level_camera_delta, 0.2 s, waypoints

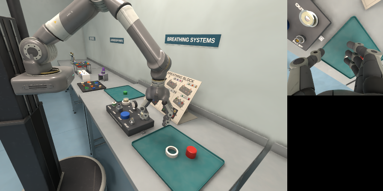R 78 366 577, 3 100 -1, 98 -3 -21, 66, tips 0 -46 175, 30 44 178, 0 44 178, -30 43 177. Base. Camera 487, 2 39 92, 100 -4 0

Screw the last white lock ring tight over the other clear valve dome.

R523510464500456499499t500500500i500500500m500500500r500500500 B500500500
